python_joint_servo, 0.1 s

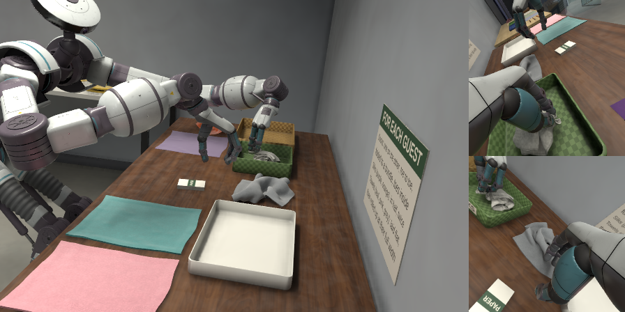R joints 108 58 -60 108 68 -74 28, 791 -262 931, 0 -1 -100, 95 31 0, 49, tips 21 23 153, 30 93 154, 6 93 154. L joints 108 21 -51 57 95 -94 -58, 886 80 872, -13 -1 -99, 4 100 -2, 0, tips 21 -49 154, 33 -65 156, 6 -64 154. Torso joints 291. Base. Camera 982 -1565 1402, -10 94 -33, 99 13 9
right.servo_j([1.888, 1.010, -1.055, 1.878, 1.181, -1.293, 0.496])
right.gripper.move(0.049)
right.move_thumb(0.021, 0.023, 0.153)
right.move_index(0.030, 0.093, 0.154)
right.move_middle(0.006, 0.093, 0.154)
left.servo_j([1.890, 0.366, -0.894, 0.994, 1.660, -1.643, -1.005])
left.gripper.move(0.000)
left.move_thumb(0.021, -0.049, 0.154)
left.move_index(0.033, -0.065, 0.156)
left.move_middle(0.006, -0.064, 0.154)
torso.move(0.291)
base.move(0.000, 0.000, 0.000)

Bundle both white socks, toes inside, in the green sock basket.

right.move_thumb(0.022, 0.023, 0.153)
right.move_middle(0.006, 0.093, 0.155)
left.servo_j([1.923, 0.329, -0.900, 0.909, 1.663, -1.680, -1.063])
left.move_thumb(0.025, -0.084, 0.138)
left.move_index(0.028, -0.042, 0.145)
left.move_middle(0.007, -0.054, 0.149)
